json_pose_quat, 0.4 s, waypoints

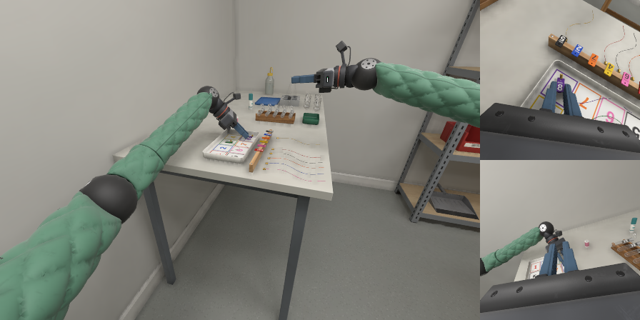R 786 -497 247, 74 66 -12, 66 -75 0, 13. L 911 -365 24, -22 -66 -72, -95 32 0, 14. Camera 146 -41 343, 82 -32 -47, -37 -93 0
{"right": {"position": [0.786, -0.497, 0.247], "rotation": [0.235, -0.699, -0.267, -0.621], "gripper": 0.013}, "left": {"position": [0.911, -0.365, 0.024], "rotation": [0.302, 0.541, -0.754, 0.218], "gripper": 0.014}}

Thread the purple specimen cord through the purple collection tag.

{"left": {"position": [0.911, -0.366, 0.024], "gripper": 0.011}}
